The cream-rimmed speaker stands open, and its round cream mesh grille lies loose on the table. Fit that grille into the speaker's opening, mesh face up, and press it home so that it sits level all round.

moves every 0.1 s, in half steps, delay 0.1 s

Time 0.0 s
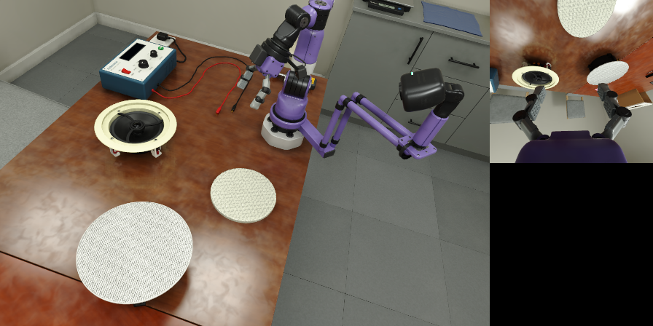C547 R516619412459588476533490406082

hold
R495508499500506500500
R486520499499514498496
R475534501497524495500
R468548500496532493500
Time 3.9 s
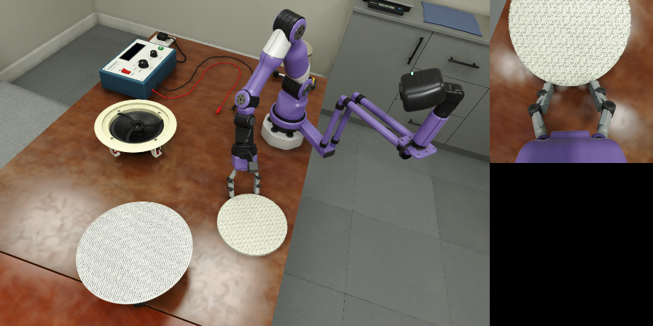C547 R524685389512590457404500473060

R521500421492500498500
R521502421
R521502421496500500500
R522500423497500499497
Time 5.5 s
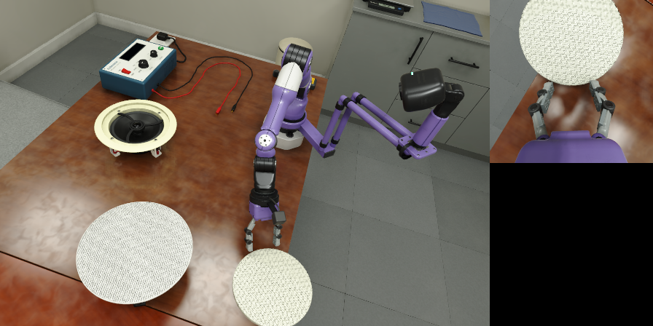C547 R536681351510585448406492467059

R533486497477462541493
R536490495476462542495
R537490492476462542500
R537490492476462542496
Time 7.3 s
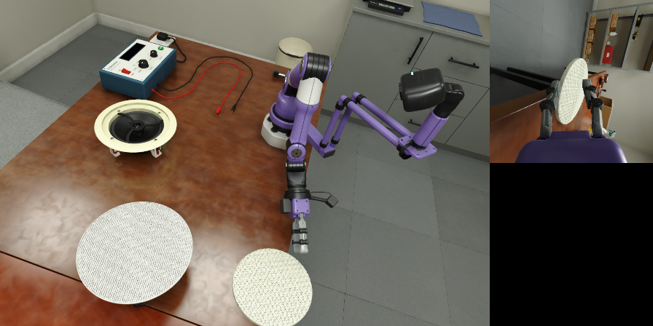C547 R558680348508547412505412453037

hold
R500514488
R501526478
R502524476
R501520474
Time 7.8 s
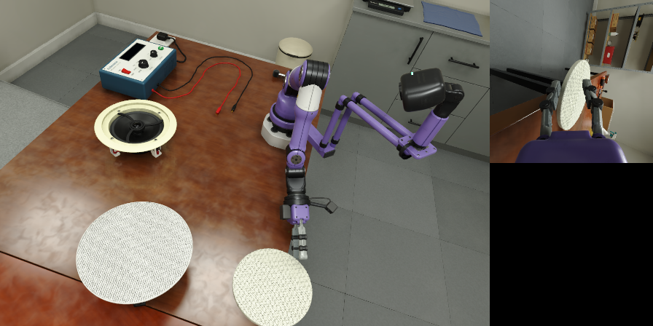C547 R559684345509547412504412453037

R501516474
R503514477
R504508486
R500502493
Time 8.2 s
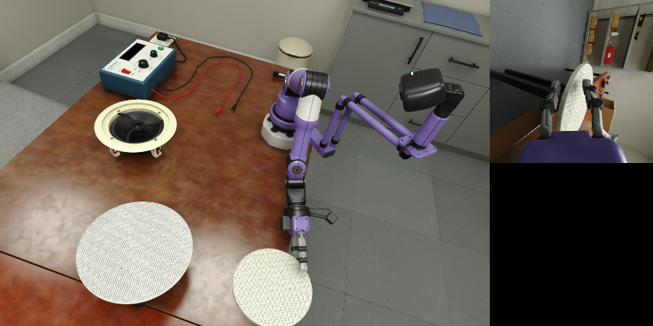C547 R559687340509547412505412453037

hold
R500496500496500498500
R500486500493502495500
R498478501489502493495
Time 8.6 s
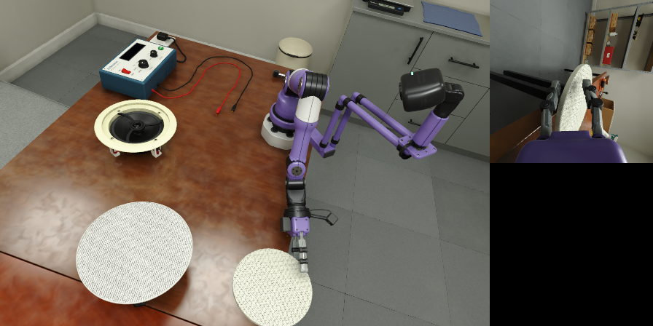C547 R559686339509545411503411455037

R498472501483502487500
R497468502477504483488
R495466503474504483500
R494468501476502482484
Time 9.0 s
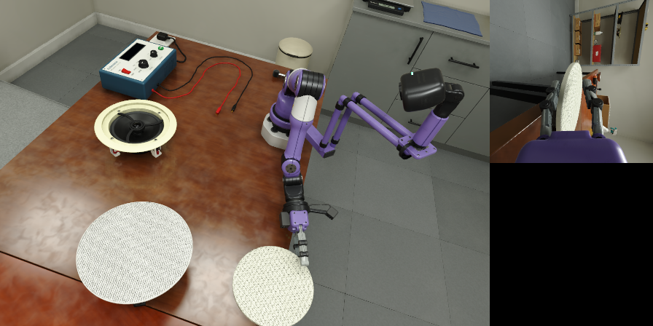C547 R559680340511531406493405468037

R495476499479502484500
R497484499485502490500
R497492499493502495500
hold
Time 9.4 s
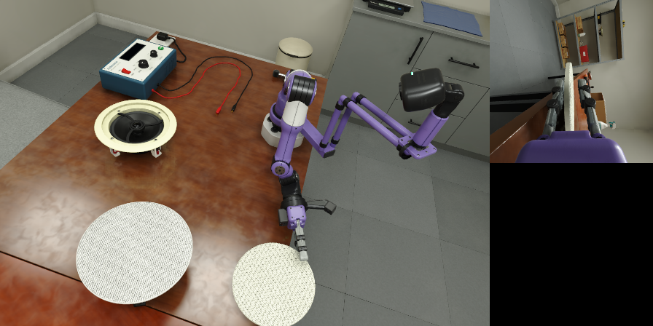C547 R558675340511517402483403481021

hold
R500498500498500501478
hold
hold
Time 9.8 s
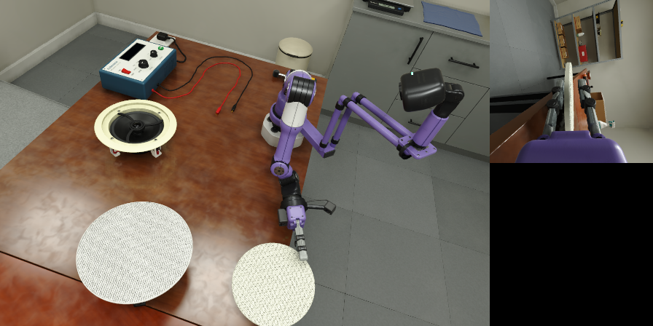C547 R557675340511516402482403482021

hold
hold
hold
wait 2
R498486501
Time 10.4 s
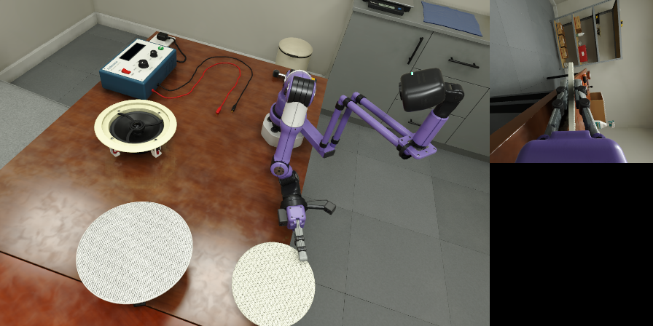C547 R557675340511516402483403482008

R492470502
R484452504500502500500
R478438506
R466428508498506501500
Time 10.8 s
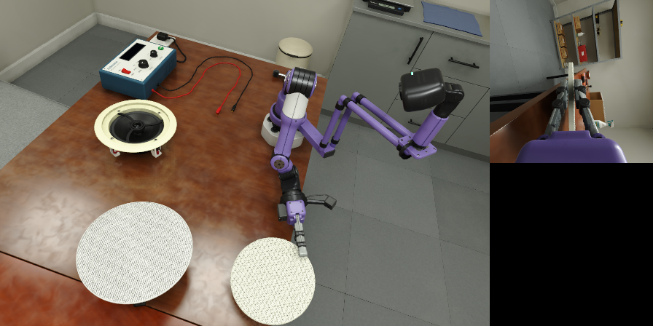C547 R556669341510517402482403482008

R455424510498508501500
R441426513498510501500
R429432518499516503500
R419444523499522503500
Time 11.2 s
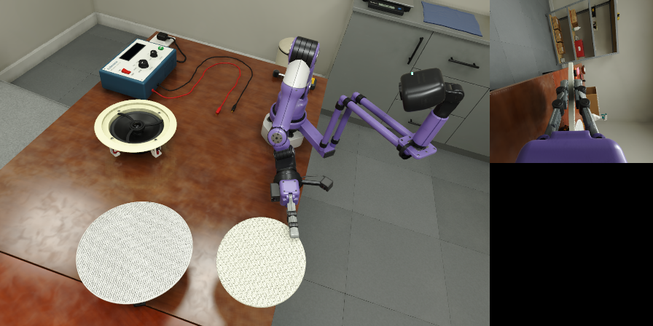C547 R546652343505517402481403483008

R408458528498528504500
R400476534498534504500
R397490538499540503500
R396498539500542504500
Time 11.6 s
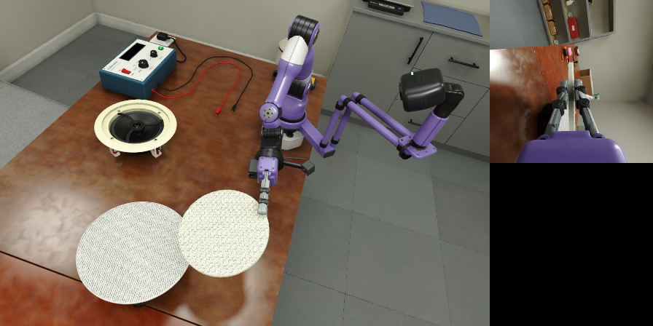C547 R526643349485517403480403487008

R394500540499542505500
R396500544499542505500
R400500546500542504500
R407500547500542504500
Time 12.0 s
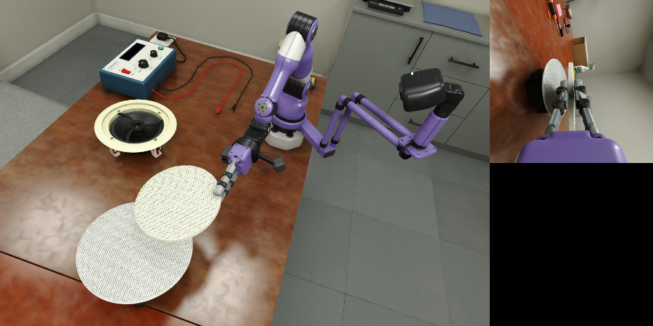C547 R503643358455515412479402493008

R417500548500540504500
R424502553500540504500
R429504557500540504500
R434504561499542505500
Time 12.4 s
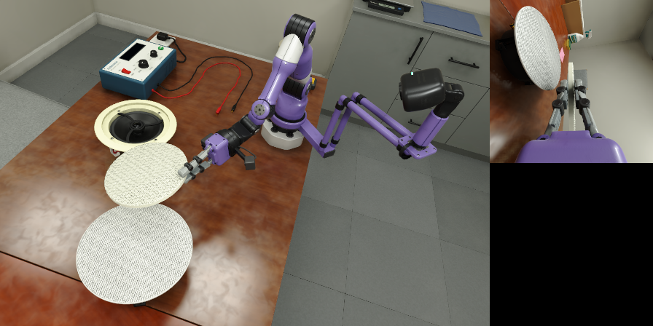C547 R484643369430515430480402499008

R436504569499544505500
R436504578500546504500
R436506585501550506500
R436508590501552506500
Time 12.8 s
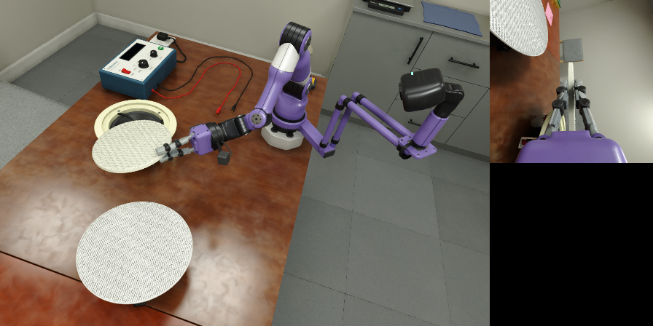C547 R469644384411512456484401506008

R441510589500550504500
R456520580500544504500
R471530570501538506500
R485530550500530504500
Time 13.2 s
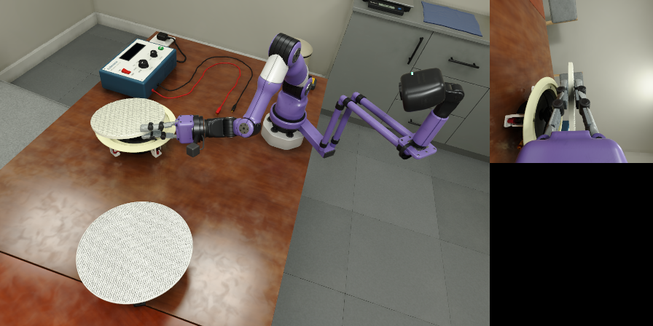C547 R457646403401509491490401510008

R493524532501520502500
R497514515
hold
hold
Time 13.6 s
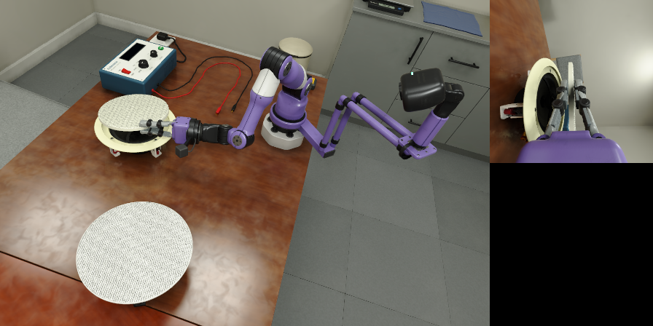C547 R455651411400507506494401512008

hold
R502516499
R503530501
R501528502500500500500
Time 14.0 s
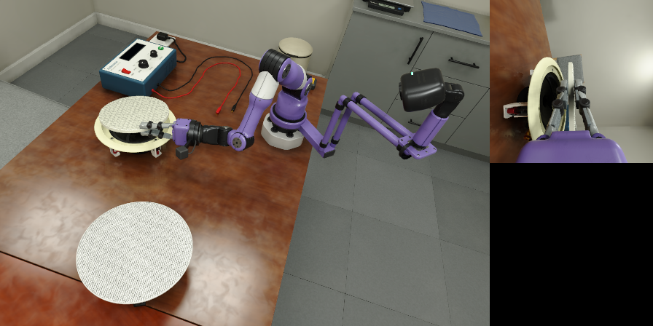C547 R455654411400507506493401512008

R501522502
R500516500
R500508500499500498510
R500504500
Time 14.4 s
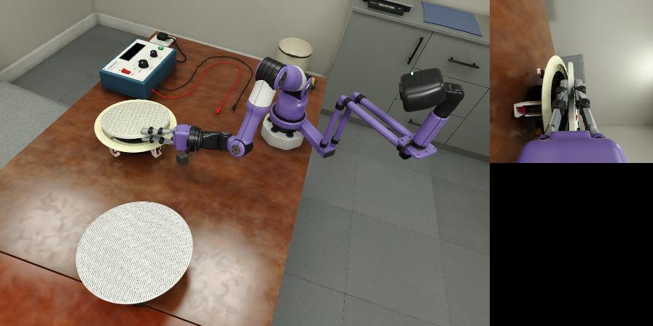C547 R455658412400508506493401512008

hold
hold
hold
hold
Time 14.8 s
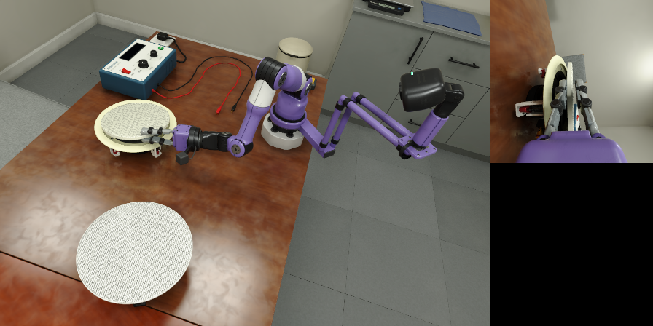C547 R455659412401508506492401512018

R500500500502500499500
R500498500502500496500
R498496501501500490506
R498498501504500479500
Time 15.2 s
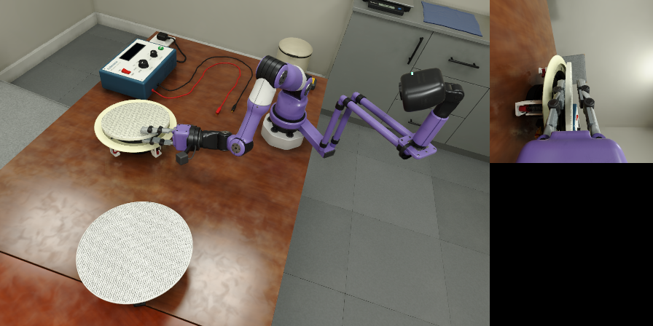C547 R455658412401511506490401511021

R497500499505498469503
R497502499505498465500
R497504499505498465500
R496506498504496467500
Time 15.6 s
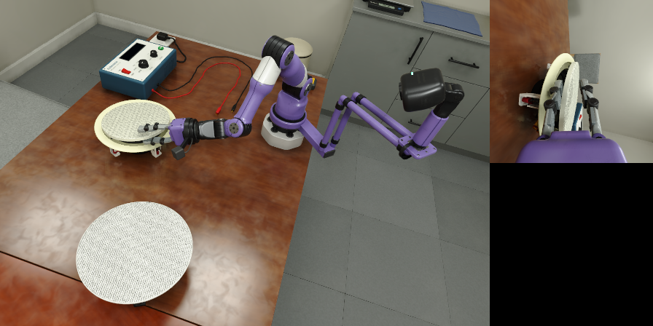C547 R454659412406533506467406507028

R498508497504496470500
R503506489502498480500
R510502481502500492503
R512500477501500497503
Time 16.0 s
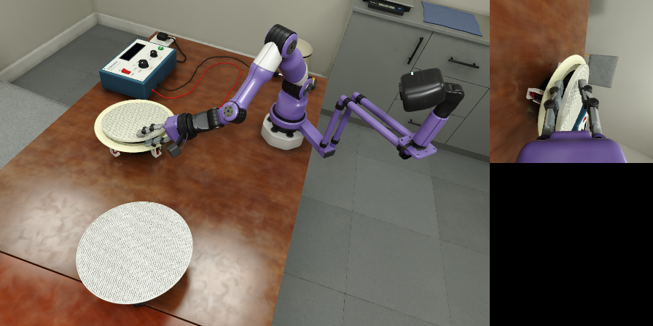C547 R454660410413549506451413504027

R509498479
R505482485500498493500
R501468497500494484479
R487476526499492475500
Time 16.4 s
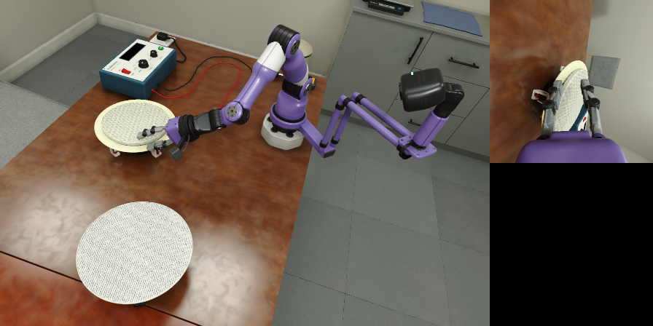C547 R456657406416554505446416503031

R472490551500492468469
R468498560501490465500
R469504562501490465500
R469508562499490466500
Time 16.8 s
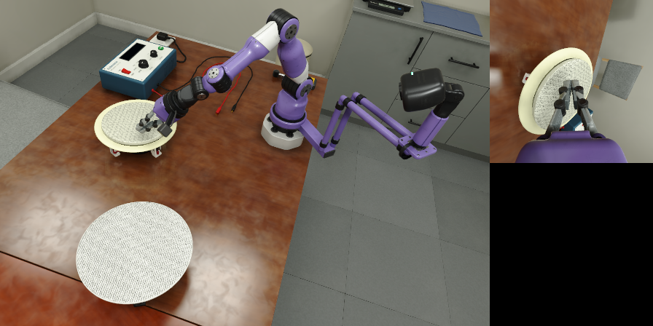C547 R450655417431573500427431498000

R468512560499490466500
R471512554501492469500
R478510545500494477500
R488506528499496487500
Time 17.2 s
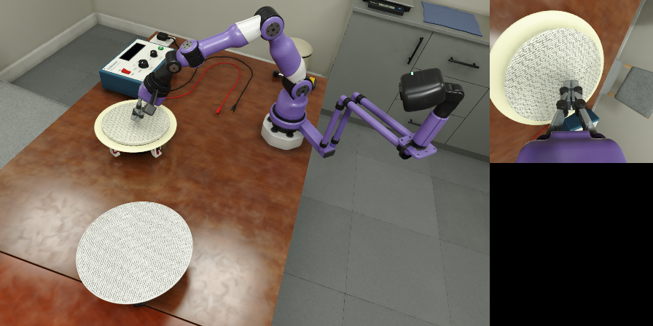C547 R444658429452587496413451492000

R496502509
hold
hold
R500510500
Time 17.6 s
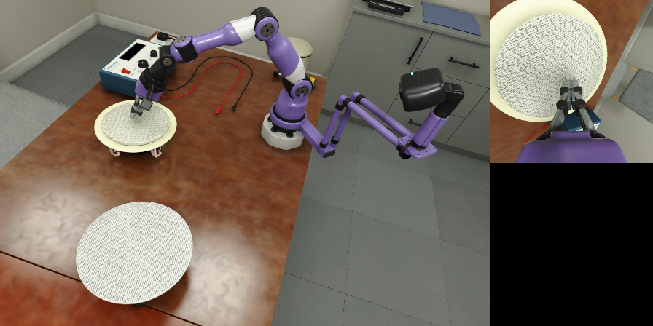C547 R443658432455589495411455491000

R500518500
R498514504
R496504509
R494502510
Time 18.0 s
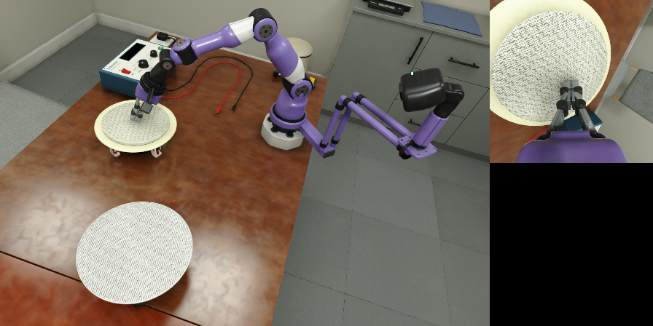C547 R442661432455589495411455491000

R496504509
R499506505
R499510503
R498514501
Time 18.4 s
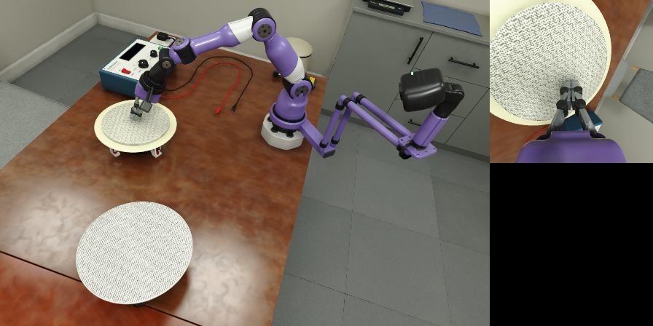C547 R442661434455589495411454491000

R499518503
R499522503502500499500
R499524503
R499526503
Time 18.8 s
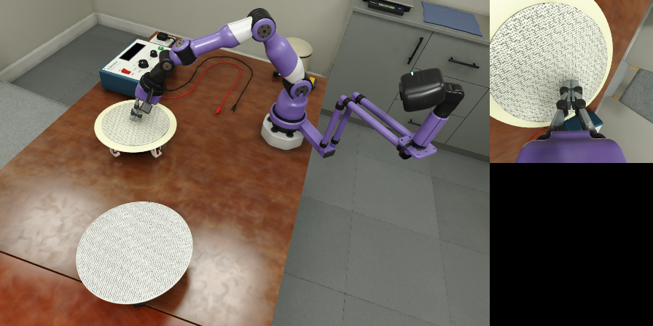C547 R442662434454589495412454491000

R499528503
hold
hold
R500498500500500500510
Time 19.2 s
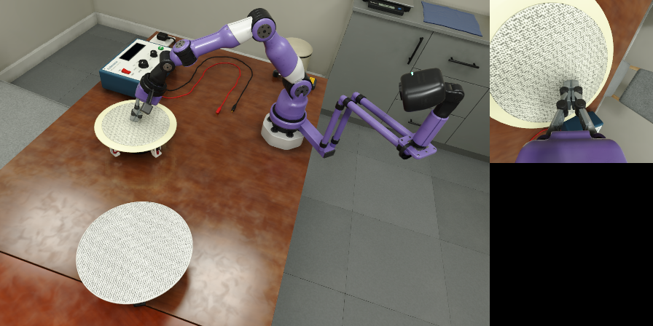C547 R442663433454589495412454491000

R500498500500500500505
hold
hold
hold
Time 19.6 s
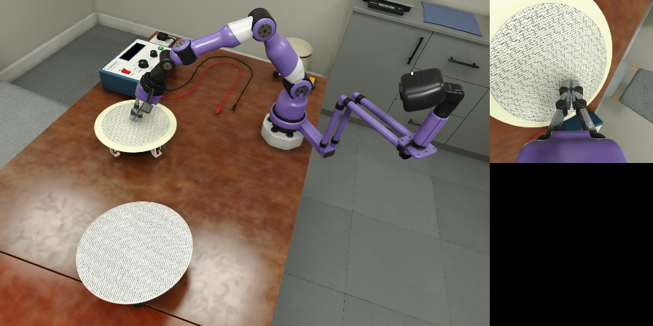C547 R442662433454589494412454491000

R504484502502500499509
R512462505502500499540
R527440507502500499500
R543430510502500499540
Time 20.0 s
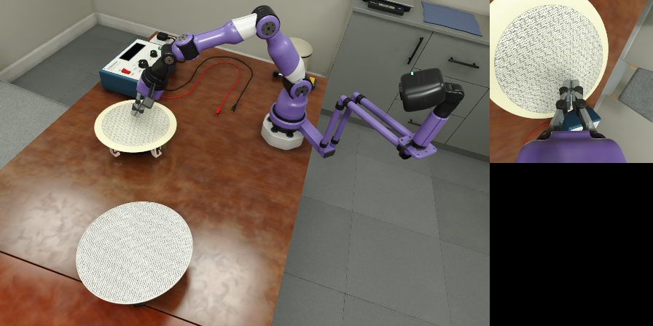C547 R444657434454589495412454491000

R548428512500500500540
R548432512499500498540
R537448509499500498540
R524466505502500499530
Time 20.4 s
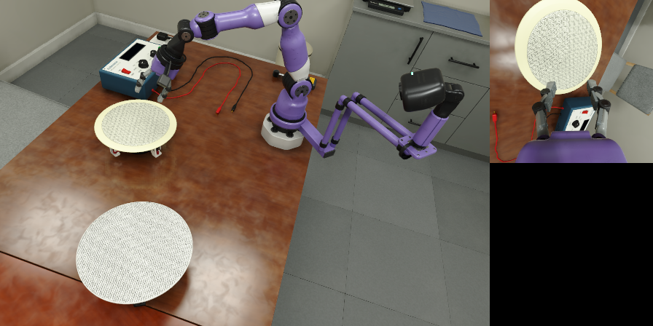C547 R454641437454589495412454491054

R510484501
hold
R500500500
hold
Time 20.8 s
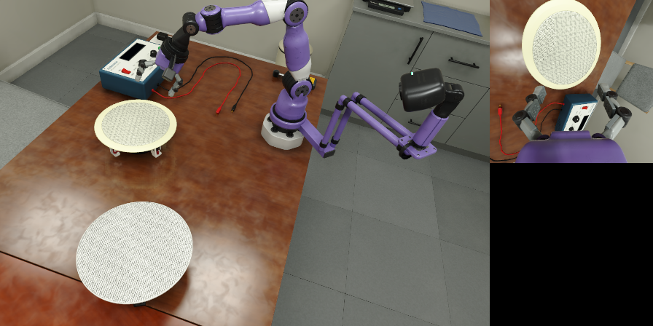C547 R456638437455589496411455490082

hold
hold
hold
hold
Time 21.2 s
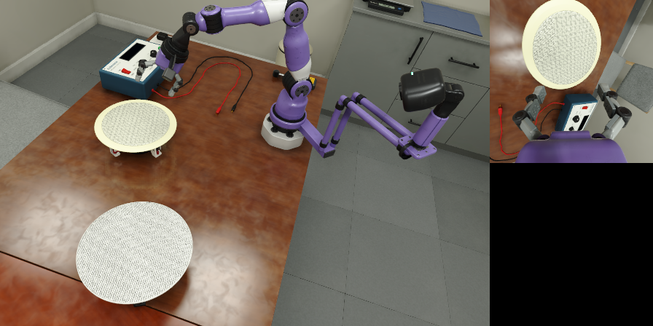C547 R456638437455589496411455491082

hold
hold
hold
hold
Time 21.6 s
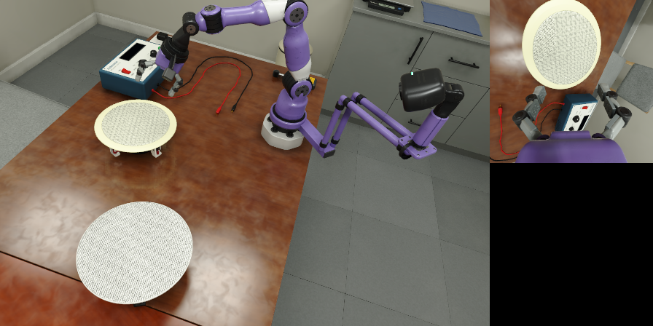C547 R456638437455589496411455491082

done
